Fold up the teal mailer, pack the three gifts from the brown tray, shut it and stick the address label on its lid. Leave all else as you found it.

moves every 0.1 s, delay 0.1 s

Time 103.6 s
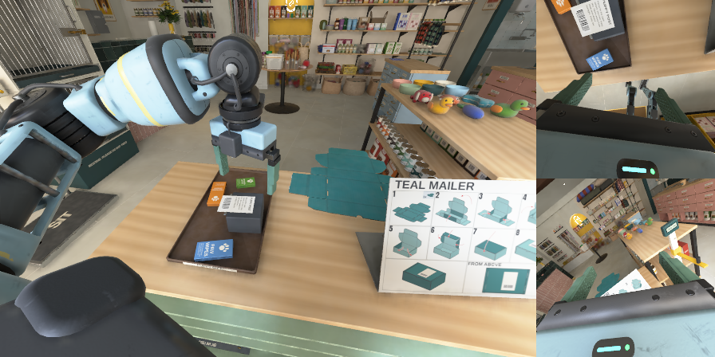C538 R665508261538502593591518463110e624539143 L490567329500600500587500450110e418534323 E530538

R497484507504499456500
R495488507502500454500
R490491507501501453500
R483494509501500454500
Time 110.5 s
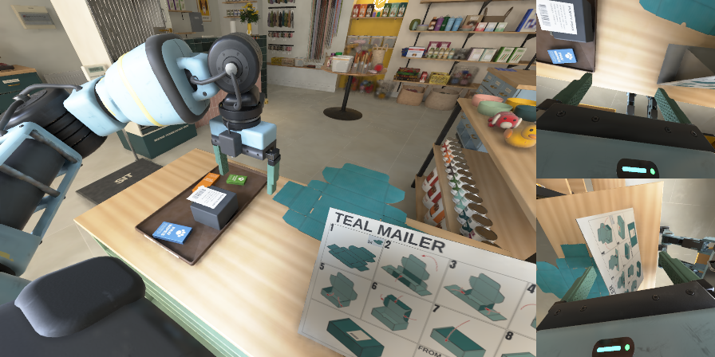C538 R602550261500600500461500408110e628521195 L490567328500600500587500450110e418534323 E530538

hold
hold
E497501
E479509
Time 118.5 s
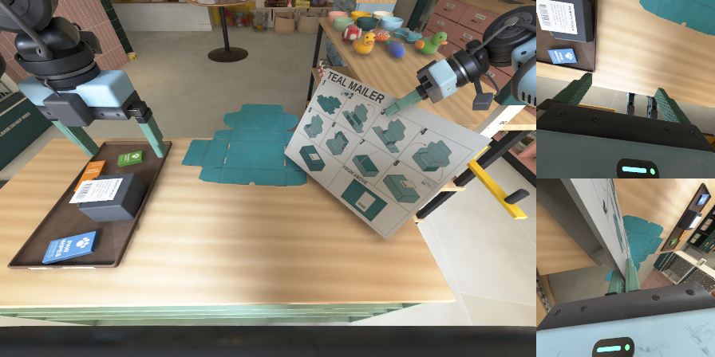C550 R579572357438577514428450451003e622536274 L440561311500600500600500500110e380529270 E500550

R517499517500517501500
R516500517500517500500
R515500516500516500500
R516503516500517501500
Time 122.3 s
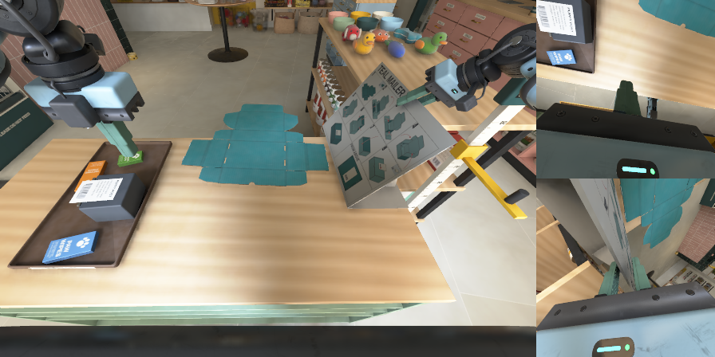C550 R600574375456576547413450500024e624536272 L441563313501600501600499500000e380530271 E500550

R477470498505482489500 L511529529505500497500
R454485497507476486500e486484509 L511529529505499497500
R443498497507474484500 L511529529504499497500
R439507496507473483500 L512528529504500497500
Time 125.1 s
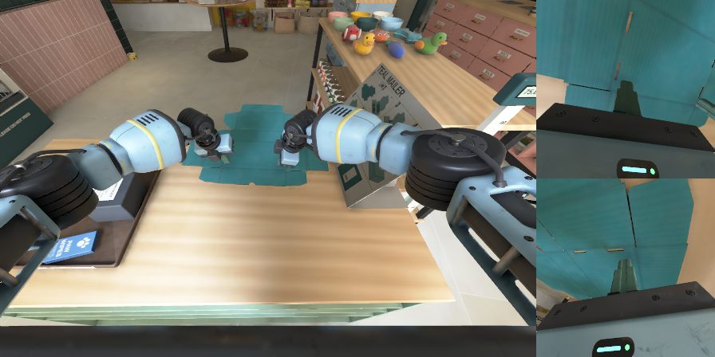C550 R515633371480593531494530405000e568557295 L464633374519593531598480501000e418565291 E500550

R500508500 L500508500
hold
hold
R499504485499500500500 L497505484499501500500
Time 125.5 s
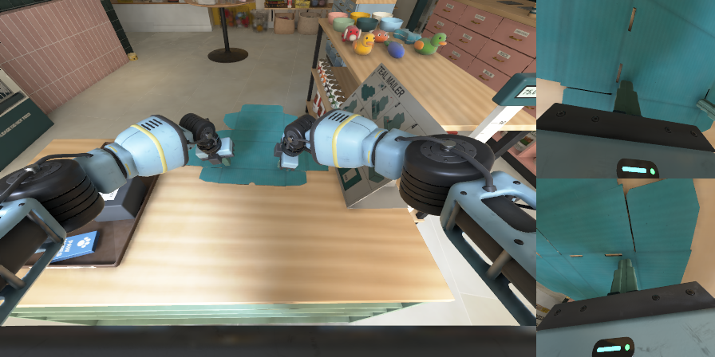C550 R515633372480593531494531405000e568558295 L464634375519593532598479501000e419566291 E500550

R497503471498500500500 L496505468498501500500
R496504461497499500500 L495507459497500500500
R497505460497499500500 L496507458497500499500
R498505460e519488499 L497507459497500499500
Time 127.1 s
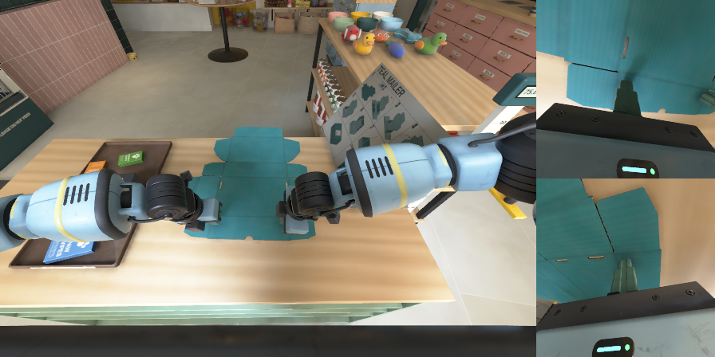C550 R515633314479595523496523403000e593546292 L463634313520595524598479500000e384566271 E500550

R505504467 L504505466
R503504480498499500500 L502505479
L501505489498500500500
R501504497 L500505496
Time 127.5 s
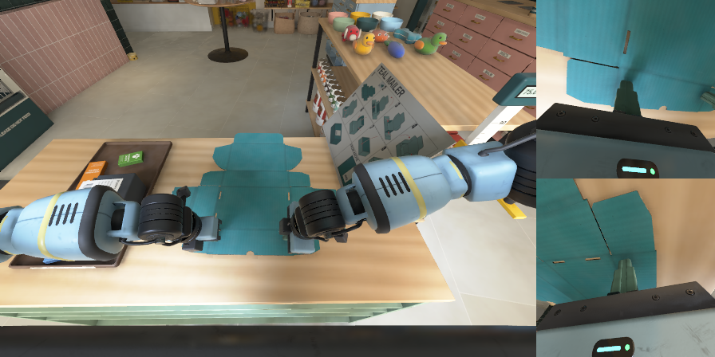C550 R516634304479595521497521402000e596547290 L464634303520595522598480501000e382567269 E500550

hold
R501501499 L500503498
R501492506e499490501 L500493506
R501483515 L500484516
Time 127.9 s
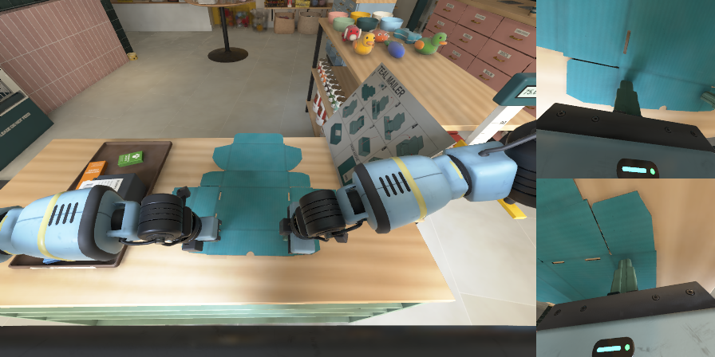C550 R516633303479596520497520402000e596547290 L464634303520596521598480501000e382567268 E500550

R500485527 L500486529499501500500
R500495535499500500500 L500495537
R500502538 L501501541
R500505535499500500500 L501504538499500500500
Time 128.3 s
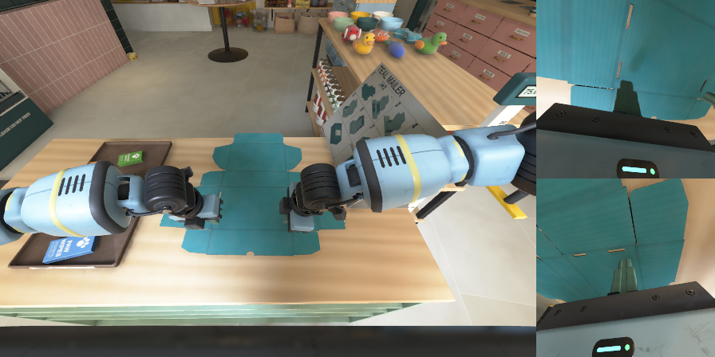C550 R516629316479596520497519402000e596542291 L464629316520596520598479500000e384564272 E500550

R500512522e491505503 L501512525
R500517508 L500518509
R501513488 L500514488
R502505473 L501505472e491501492
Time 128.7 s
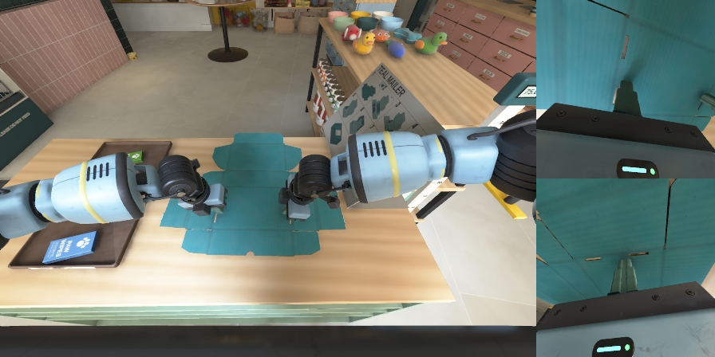C550 R517633322479596519497519402000e593545292 L465634323521596520598479500000e389566275 E500550

R503504464 L502505462e489501491
R504504463 L503505460e490504490
R506505463 L505506460e493506491
R508505463 L508506460498500499500e496507493
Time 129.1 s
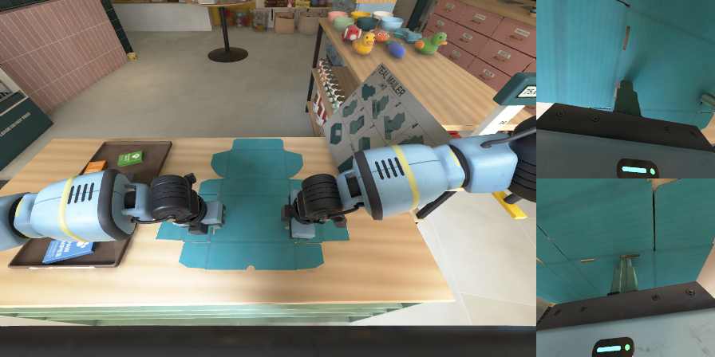C550 R518633310479596520497520402000e596545291 L466634310520596521598480500000e385566272 E500550

R511505464 L510506461
R512505464 L511506461
R512505467 L511505462
R510504471 L510505468
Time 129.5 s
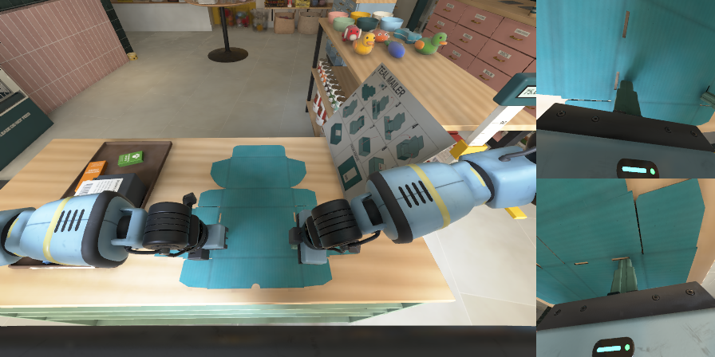C550 R522633296479596520497520402000e601547288 L470634296520596520598479500000e385569270 E500550

R506504482e503503498 L506504480
L502505490
R501504498
R501503498
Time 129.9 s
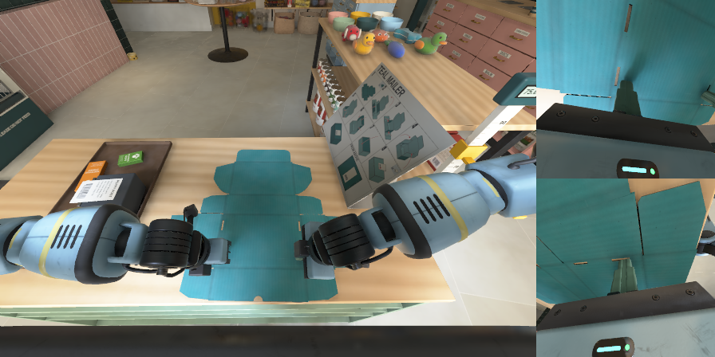C550 R524634290479596520497520402000e604548287 L472634290520596520598480500000e385571270 E500550

R501500499499500500540 L500502497499500500540
R501485502499500501540 L500491497499500500540
R500469508498500502540 L497480498498500501540
R496468522496499506540 L493474503497500501540
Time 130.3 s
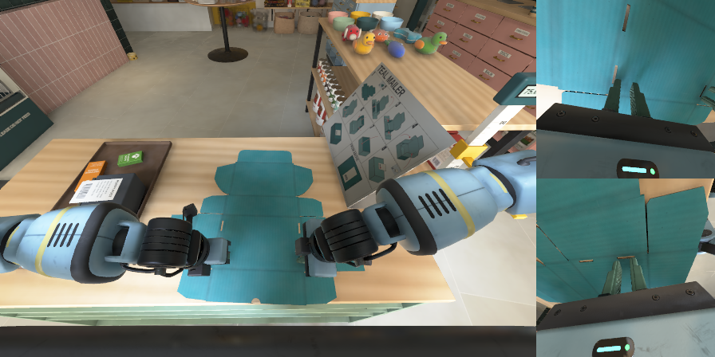C550 R524627292477596518496518402031e606543286 L471630289520596519598480500032e385569271 E500550

R494477534493498510540e511481493 L487476507495501503528
R493484542492498513540 L483482510492502505500
R493485543493498514531 L482486511491502506500
R493486541493498513500 L482488511491502505500
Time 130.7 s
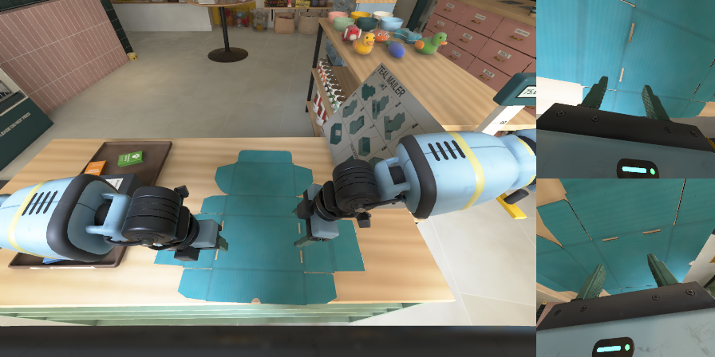C550 R521619306463593509497508400081e610538284 L466622292516598510599484500060e383563271 E500550

R494487537494498511500 L483489509492502505500
R496493523496498508500 L488493506495501503500
R498497510 L495497503498500501500
R500499503
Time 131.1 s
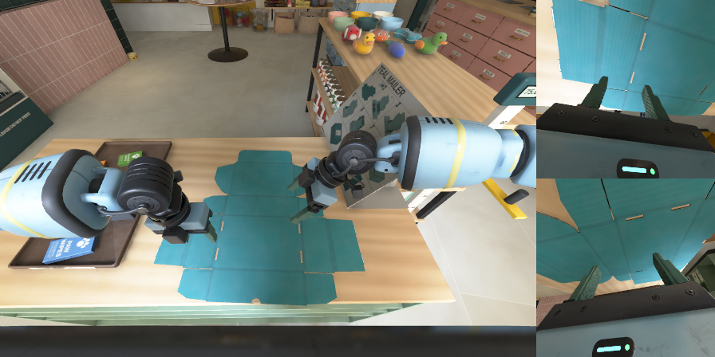C550 R519615319450587500499500400091e610543283 L460618295511599500599489499060e382558271 E500550

R500500501500500500500 L500500500500500501500
R500501500 L500500500
hold
hold
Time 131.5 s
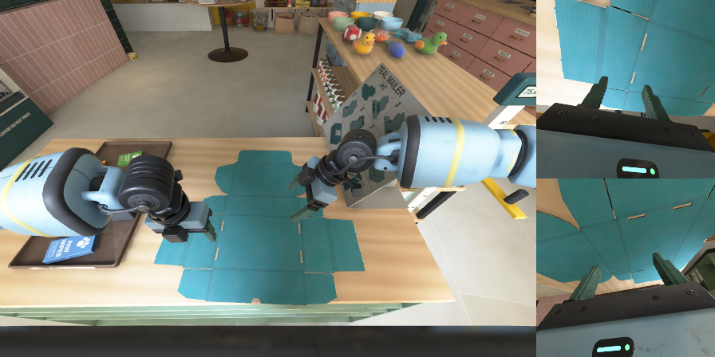C550 R519615319450587500499500400091e610543283 L460617295510599500599490499060e382558272 E500550

hold
B496502499
R500500500 B484507498
B470513497
B461517496
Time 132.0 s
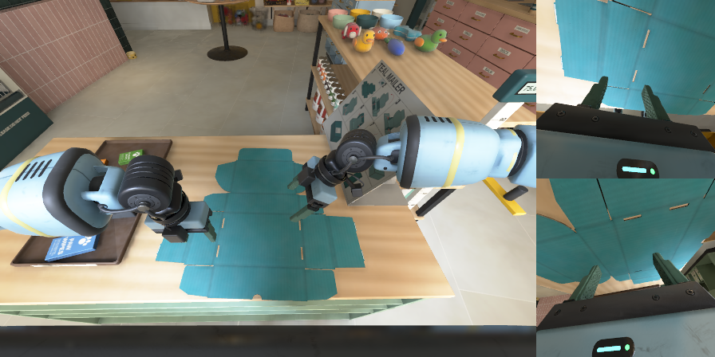C551 R519615319450587500499499400091e610543283 L460618295510600500600490499060e382557272 E500550

B461517495
B470513496
B485507498
hold
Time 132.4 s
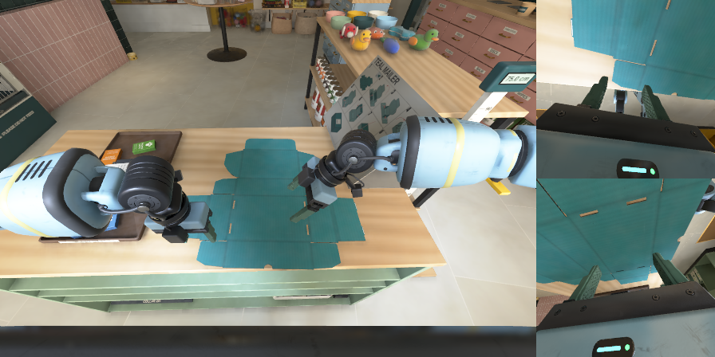C550 R520615319450587501499501400091e611543285 L460617296510599501599490499060e383558274 E500550

hold
hold
hold
hold
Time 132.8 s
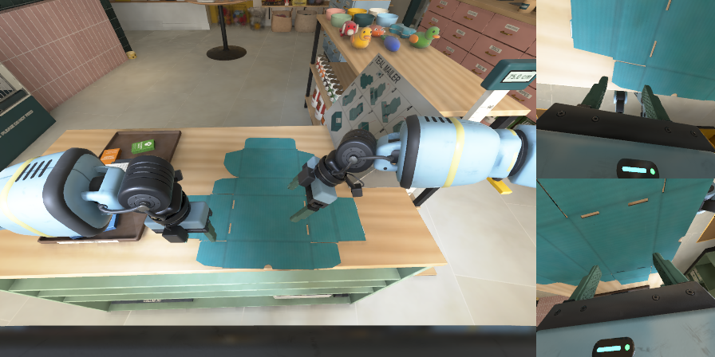C550 R519615319450587500499500400091e610543283 L460618295510599500599490499060e382558272 E500550

hold
hold
R499517499 L499515500
R498534497500501500500 L498530499500501500500
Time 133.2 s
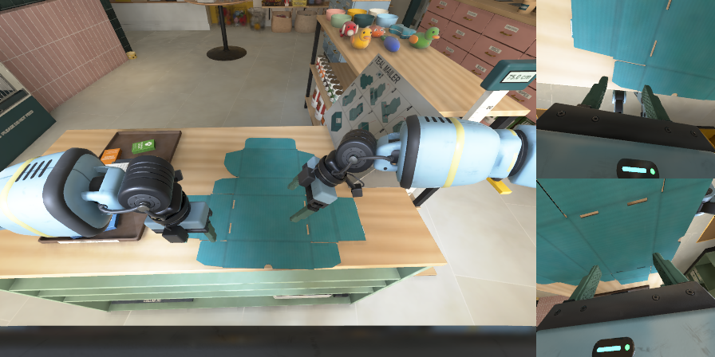C550 R519615319450587501499500400091e610543283 L460618296510599500599490499060e382558272 E500550

R498541496 L498535499
R499538496 L499532500500501499500
R499530497500501500500 L500525499
R499520498 L501517499
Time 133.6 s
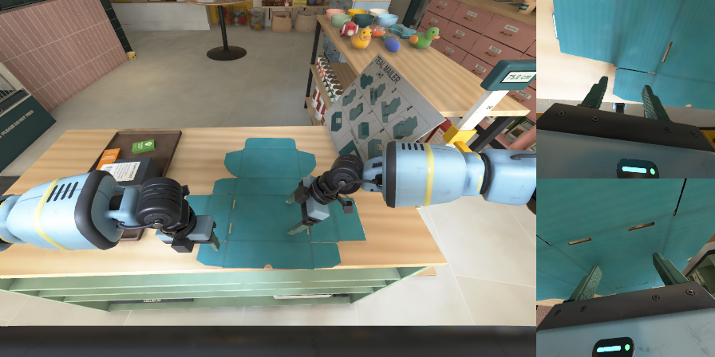C550 R518633318450587501498500400090e607553284 L459634295511599500599489498060e383565270 E500550

R500512499 L508508500
L515506500
R500512498 L515506500
L511506500
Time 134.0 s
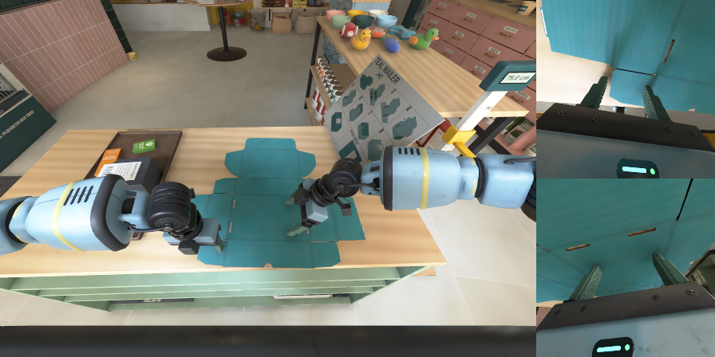C550 R519633318450586502498500400090e608554285 L462635295507600500600493498062e386567273 E500550

L508505500
hold
L508504500
L508497500
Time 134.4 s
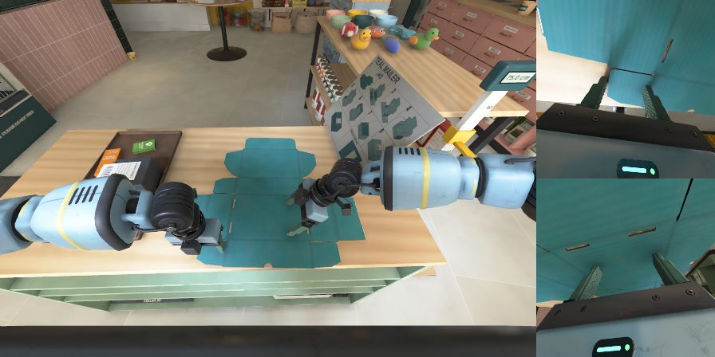C550 R519633318450586502498500400090e608554285 L462635295506600500600494498062e387567274 E500550

L507490500
L508483500
L510481500
L512482500
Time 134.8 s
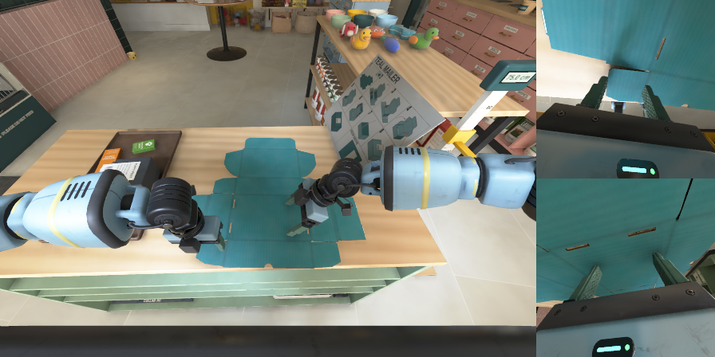C550 R519633318450586501498500400090e608554284 L463630295508600500600492498061e386565274 E500550

L514484500e506492508
R500511498e496501502 L516486500
L514489500
L500499500500501495500
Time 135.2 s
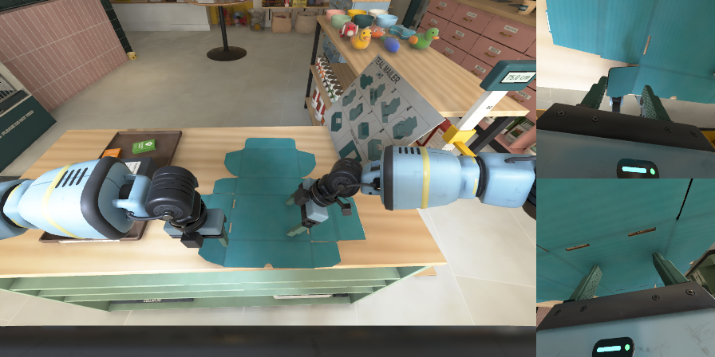C550 R519633318450586501498500400090e608553285 L467623295508600500600492499061e388562277 E500550

L485512501500501492500
L483524501500500493500
L491526501500500496500
L506511501500500500500
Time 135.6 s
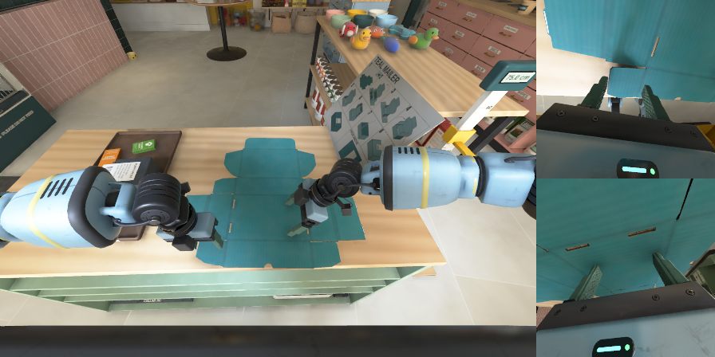C550 R519633318449586501498500400090e607553285 L462631295516599500599484498060e382565270 E500550

L519492501500500503500
L524482501500500506500
L531482500500501506500
L532489500500500508500
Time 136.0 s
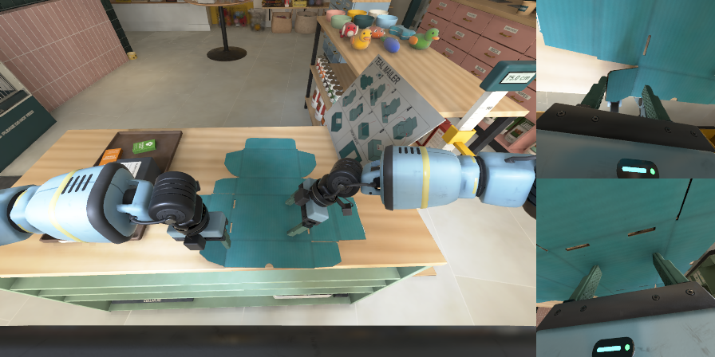C550 R519633318450587501498500400090e608553285 L469626295509600500600491498061e388564276 E500550

L532494500500500508500
L532497500500500505500
L532500500
L529508500
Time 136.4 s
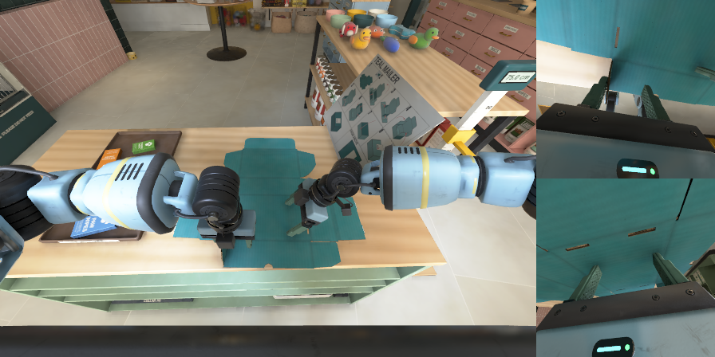C550 R519633318449586501498500400090e607553285 L484623295500600500600500498060e409565288 E500550

L526517500
L520525500
L514527501
L507518501
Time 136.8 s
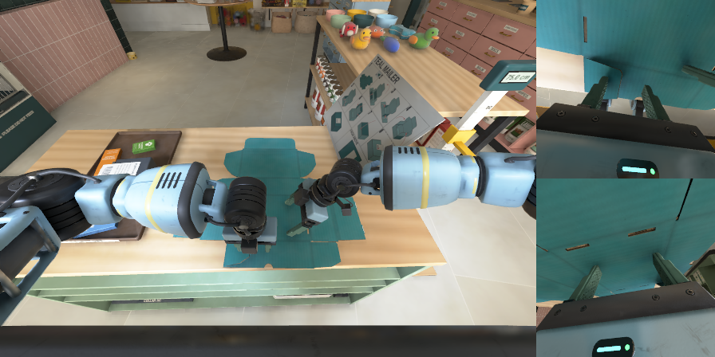C550 R519633318449586501498500400090e607553285 L493631294500600500600500498060e416569289 E500550

L501504501
L491487501
L480471501
L467470502
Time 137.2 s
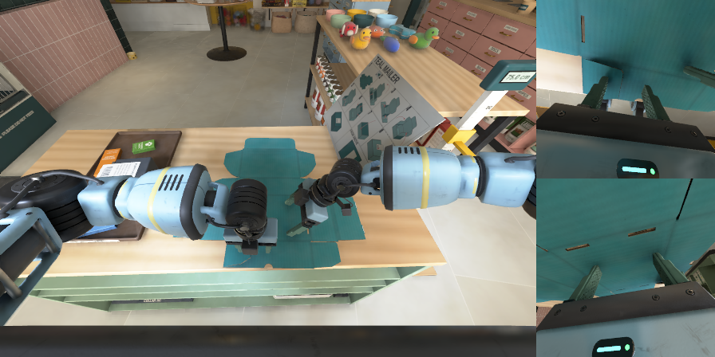C550 R518633318449586501498500400090e607553285 L491629294500600500600500498060e417570289 E500550

L460480505e461481490
L463492521500500498500
L471500537500500496500
L479503547499501496500
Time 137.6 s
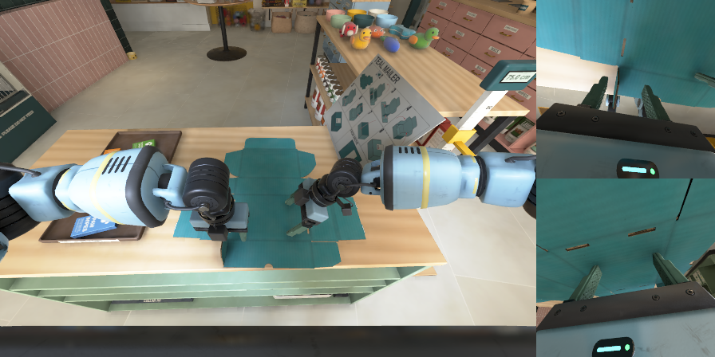C550 R519633318450586501498500400090e607553285 L476621300503600500600497498060e401562285 E500550

L483504551499501497500
L485504552500500497500
L486504552500500497500
L486506552500500498500
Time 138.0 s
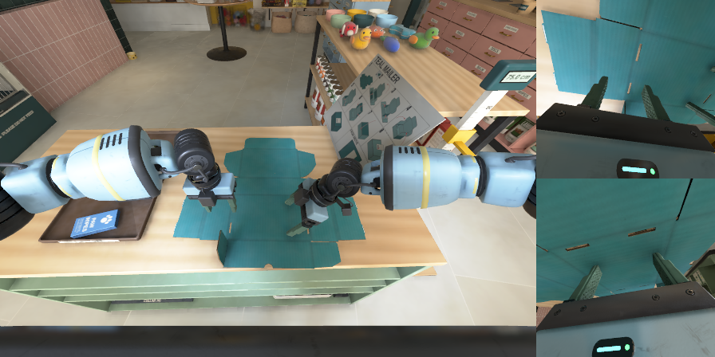C550 R519633318450586501498500400090e607553285 L468623322508600499600492498060e398561284 E500550

L485509551
L485514549
L487520544
L492525527
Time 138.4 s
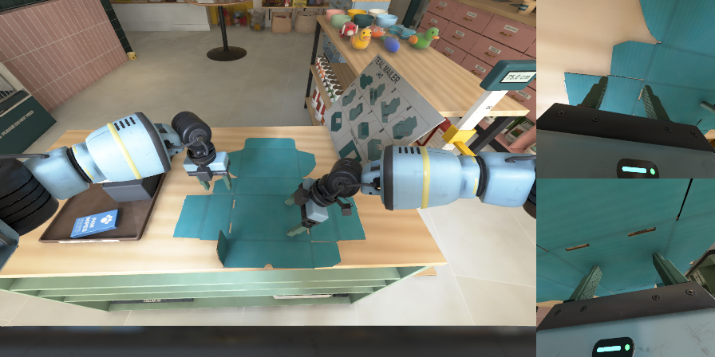C550 R519633318450586501498500400090e607553285 L462627343510599499599490498060e404562287 E500550

L499525510
L508517502
L514507501
L515505500
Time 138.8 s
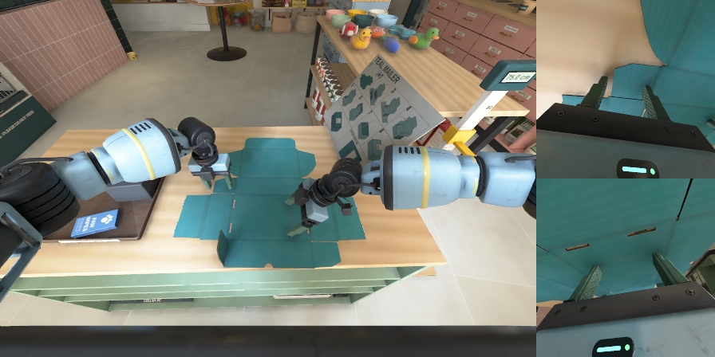C550 R519633318450586501498500400090e607553285 L461634348509600500600491498061e411565289 E500550

hold
hold
L507497500
L508489500
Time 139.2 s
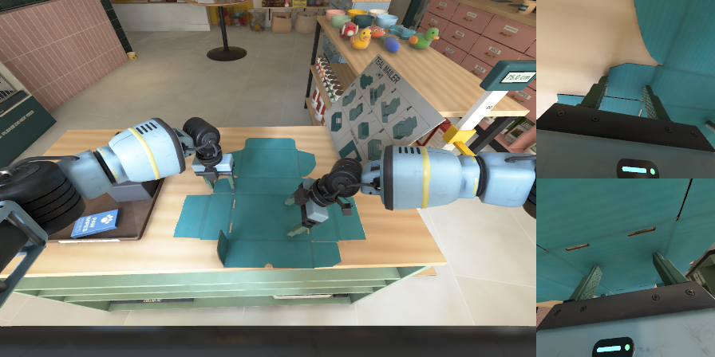C550 R519633318450586501498500400090e607553285 L463634348508600500600492498061e413565289 E500550

L509483500
L510483499
L513484499
L514485498
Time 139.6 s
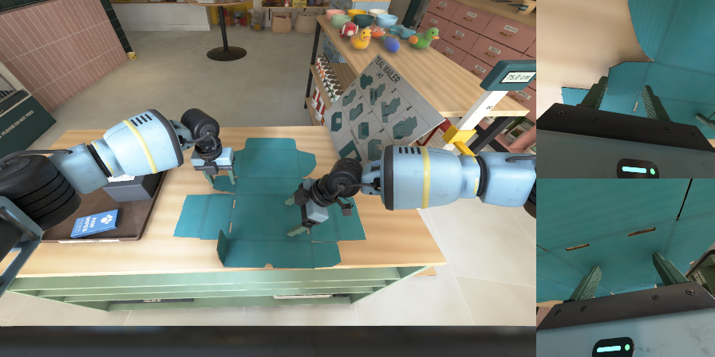C550 R519633318450586502498500400090e607553285 L465628348509600500600491498061e412562290 E500550

L516487498
L515490498
L501501499499500495500
L486513499499500492500
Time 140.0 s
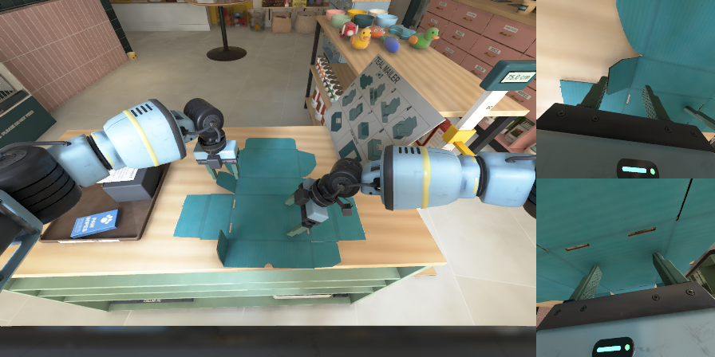C550 R519633318449586502498500400090e607553285 L467622348511599500599489498060e412560291 E500550

L483525499499500493500
L491527500
L507512500500500500500
L519493501500500503500
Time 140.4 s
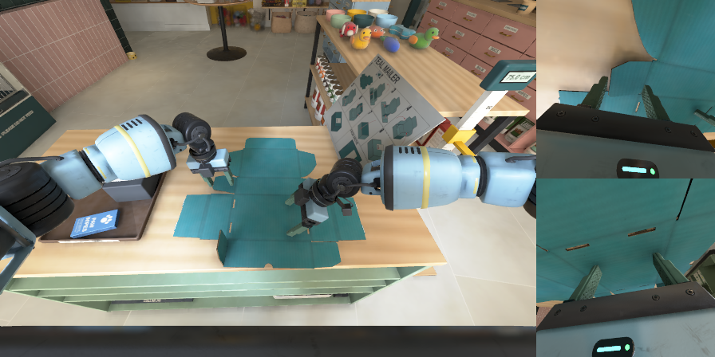C550 R519633318450586502498500400090e607553285 L464631347516599499599484498061e409565288 E500550

L525482501501500506500
R499511498 L530483499500501507500
L533489498500501508500
L532495500500500508500
